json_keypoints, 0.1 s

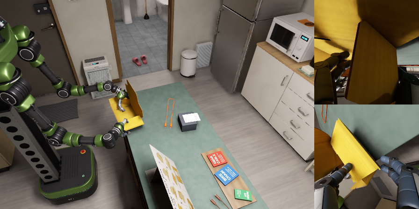R 605 -223 898, 37 60 -71, -45 -56 -70, 65, tips 0 -42 145, 12 40 147, -12 40 147. L 654 7 865, 23 -74 -63, 96 29 0, 73, tips 0 47 145, 12 -47 145, -12 -39 147. Base. Camera 598 -1238 2064, 17 70 -69, 97 -25 -2
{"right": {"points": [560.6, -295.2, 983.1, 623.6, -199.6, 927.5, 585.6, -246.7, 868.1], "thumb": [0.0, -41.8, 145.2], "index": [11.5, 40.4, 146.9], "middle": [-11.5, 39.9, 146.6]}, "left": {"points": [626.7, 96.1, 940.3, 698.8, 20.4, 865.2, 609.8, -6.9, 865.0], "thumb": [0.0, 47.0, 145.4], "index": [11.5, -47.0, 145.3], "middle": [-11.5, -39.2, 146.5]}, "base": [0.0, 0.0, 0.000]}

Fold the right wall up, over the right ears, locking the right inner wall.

{"right": {"points": [563.0, -293.1, 982.0, 625.8, -199.5, 923.9, 587.6, -244.6, 867.5], "thumb": [0.0, -38.8, 145.2], "index": [11.5, 40.2, 147.0], "middle": [-11.5, 39.8, 146.5]}, "left": {"points": [622.7, 93.8, 926.4, 688.5, 17.6, 850.4, 613.7, -4.2, 847.5], "thumb": [0.0, 42.6, 145.4], "index": [11.5, -39.5, 146.3], "middle": [-11.5, -40.5, 146.5]}, "base": [0.1, 0.0, 0.000]}
